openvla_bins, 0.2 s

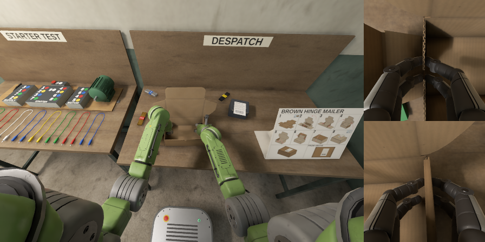R 128 37 879, -2 -14 99, 100 4 2, 6, tips 19 -4 143, 18 17 144, -18 19 144, -18 -13 143. L -99 59 842, 1 32 95, 100 2 -1, 0, tips 19 4 145, 18 -7 146, -18 -7 143, -18 7 143. Base. Camera 1553, 0 -61 -79

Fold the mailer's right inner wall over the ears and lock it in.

127 120 118 127 121 130 0 128 128 128 128 128 128 128 128 128 128 128 128 128 128 129 128 128 128 0 128 128 128 128 128 128 128 128 128 128 128 128 128 128 128
